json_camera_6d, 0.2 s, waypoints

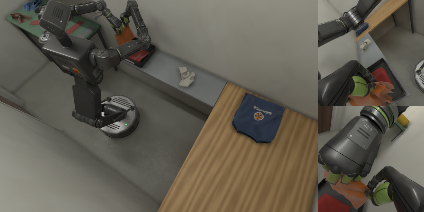R -281 -692 1348, 5 44 90, -81 -52 29, 0, tips 19 36 124, 21 51 126, 8 49 126, -13 47 122, -27 49 110. L -342 -607 1313, 4 43 90, -86 -44 24, 0, tips 15 -41 125, 22 -52 126, 4 -51 126, -13 -47 122, -28 -49 109. Base. Camera 1170, -4 -43 -90
{"right": {"position": [-0.281, -0.692, 1.348], "rotation": [-0.591, 0.737, -0.327, -0.805, -0.517, 0.291], "gripper": 0.000, "thumb": [0.019, 0.036, 0.124], "index": [0.021, 0.051, 0.126], "middle": [0.008, 0.049, 0.126], "ring": [-0.013, 0.047, 0.122], "little": [-0.027, 0.049, 0.110]}, "left": {"position": [-0.342, -0.607, 1.313], "rotation": [-0.501, 0.790, -0.354, -0.865, -0.440, 0.242], "gripper": 0.000, "thumb": [0.015, -0.041, 0.125], "index": [0.022, -0.052, 0.126], "middle": [0.004, -0.051, 0.126], "ring": [-0.013, -0.047, 0.122], "little": [-0.028, -0.049, 0.109]}, "base": [0.000, 0.000, 0.000]}

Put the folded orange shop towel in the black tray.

{"right": {"position": [-0.269, -0.689, 1.349], "rotation": [-0.590, 0.738, -0.327, -0.806, -0.516, 0.291], "gripper": 0.000, "thumb": [0.019, 0.070, 0.108], "index": [0.019, 0.031, 0.116], "middle": [0.005, 0.038, 0.120], "ring": [-0.013, 0.047, 0.122], "little": [-0.027, 0.049, 0.110]}, "left": {"position": [-0.332, -0.604, 1.313], "rotation": [-0.499, 0.791, -0.354, -0.866, -0.438, 0.241], "gripper": 0.000, "thumb": [0.020, -0.076, 0.106], "index": [0.018, -0.030, 0.116], "middle": [0.005, -0.041, 0.120], "ring": [-0.012, -0.047, 0.122], "little": [-0.028, -0.049, 0.109]}, "base": [0.000, 0.000, 0.000]}
